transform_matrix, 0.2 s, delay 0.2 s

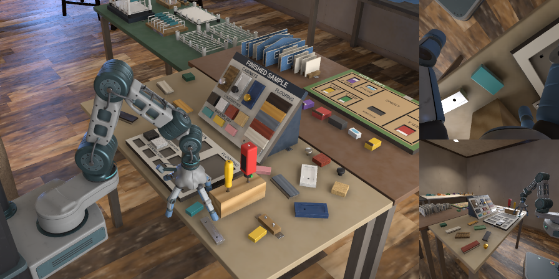R 426 -182 49, 0 7 -100, 100 -2 -1, 160, tips 0 -90 158, 124 0 139, 0 89 158, -124 0 138. Base. Camera -344 -1077 1137, 57 58 -58, 71 -70 -1
matrix: 0.024 1.000 -0.004 0.426 0.997 -0.023 0.074 -0.182 0.073 -0.006 -0.997 0.049; gripper: 0.160; thumb: 0.000 -0.090 0.158; index: 0.124 0.000 0.139; middle: 0.000 0.089 0.158; ring: -0.124 0.000 0.138
base: 0.000 0.000 0.000

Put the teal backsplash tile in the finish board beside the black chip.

matrix: 0.001 1.000 -0.001 0.437 0.996 -0.001 0.088 -0.194 0.088 -0.001 -0.996 0.049; gripper: 0.159; thumb: 0.000 -0.089 0.157; index: 0.124 0.000 0.138
